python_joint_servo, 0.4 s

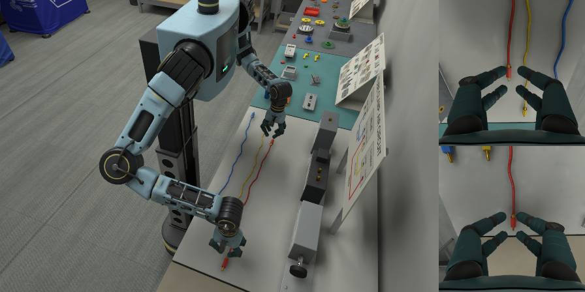R joints -34 46 10 110 46 -76 8, 279 -410 75, 0 3 -100, 100 -2 0, 15, tips 19 -16 130, 19 15 129, -19 15 129, -19 -15 129. L joints -9 33 -35 119 22 -91 43, 284 161 82, -1 -3 -100, -100 1 1, 15, tips 19 16 130, 19 -15 129, -19 -15 129, -19 15 129. Torso joints 921. Base. Camera 383 -790 949, -24 65 -72, 93 36 2
right.servo_j([-0.598, 0.798, 0.166, 1.913, 0.803, -1.327, 0.145])
right.gripper.move(0.015)
right.move_thumb(0.019, -0.016, 0.130)
right.move_index(0.019, 0.015, 0.129)
right.move_middle(-0.019, 0.015, 0.129)
right.move_ring(-0.019, -0.015, 0.129)
left.servo_j([-0.152, 0.569, -0.613, 2.083, 0.380, -1.590, 0.744])
left.gripper.move(0.015)
left.move_thumb(0.019, 0.016, 0.130)
left.move_index(0.019, -0.015, 0.129)
left.move_middle(-0.019, -0.015, 0.129)
left.move_ring(-0.019, 0.015, 0.129)
torso.move(0.921)
base.move(0.000, 0.000, 0.000)

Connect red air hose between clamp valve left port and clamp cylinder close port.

right.servo_j([-0.567, 0.791, 0.134, 1.878, 0.790, -1.309, 0.139])
right.gripper.move(0.026)
right.move_thumb(0.019, -0.021, 0.131)
right.move_index(0.019, 0.021, 0.131)
right.move_middle(-0.019, 0.021, 0.131)
right.move_ring(-0.019, -0.021, 0.131)
left.servo_j([-0.136, 0.539, -0.635, 2.021, 0.361, -1.553, 0.736])
left.gripper.move(0.025)
left.move_thumb(0.019, 0.020, 0.131)
left.move_index(0.019, -0.021, 0.131)
left.move_middle(-0.019, -0.021, 0.131)
left.move_ring(-0.019, 0.021, 0.131)
